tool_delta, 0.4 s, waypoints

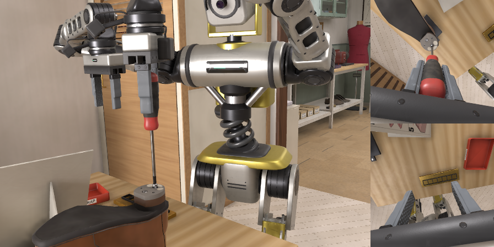R -201 138 908, 0 100 0, -73 0 69, 66. L -66 103 637, 0 100 -1, 19 1 98, 29. Base. Camera 470, -1 21 98, 100 4 0

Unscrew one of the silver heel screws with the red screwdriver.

R499499500 L500500497500500603471 B500500500
